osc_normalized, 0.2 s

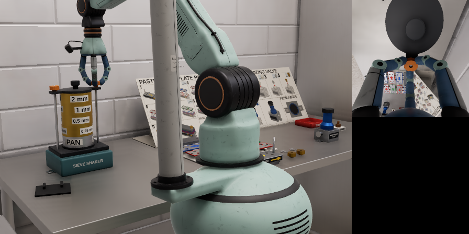R 575 67 290, -1 0 -100, 89 -45 0, 22, tips 0 -17 145, 16 10 145, -19 10 146. Base. Camera -766 706 460, 79 -58 -20, -59 -81 0

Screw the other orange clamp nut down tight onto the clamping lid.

[0.004, 0.004, -0.001, -0.004, 0.000, -0.659, 0.89, 0.000, 0.000, 0.000, -0.003, -0.006, -0.007, 0.010, 0.002, -0.012, 0.000, 0.000, 0.000]
